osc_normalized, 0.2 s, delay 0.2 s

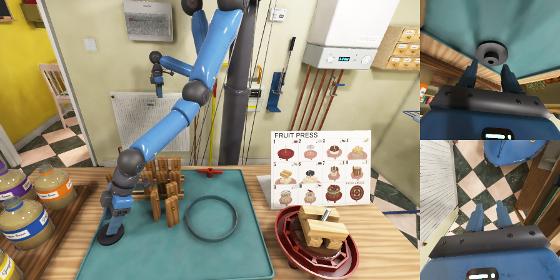R 285 -267 183, 0 0 -100, 0 100 0, 30. L 613 500 58, 44 10 -89, -23 97 0, 52. Base. Camera 507 968 617, -37 -76 -53, -91 41 5

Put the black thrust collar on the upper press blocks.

[0.000, 0.000, 0.000, 0.000, 0.000, 0.000, 0.36, 0.002, 0.002, -0.067, 0.000, 0.000, 0.000, -0.10, 0.000, 0.000, 0.000]
